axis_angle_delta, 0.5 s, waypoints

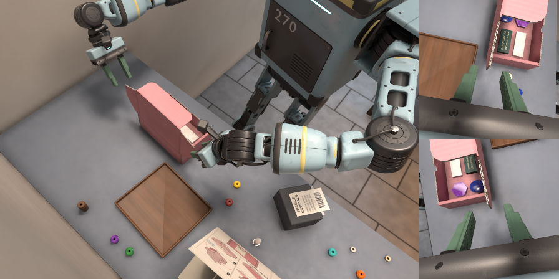R 587 -265 199, -5 57 -82, 99 15 5, 45. L 532 104 200, 12 -57 -82, -99 -14 -4, 35. Base. Camera 818 424 976, -37 -37 -86, -79 60 8

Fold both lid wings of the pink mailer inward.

right position: -0.3 2.2 -3.3; gripper: 3.5
left position: 0.5 -2.2 -3.4; rotation: -0.02 -0.09 1.00 0.5
base: 0.0 0.0 0.0
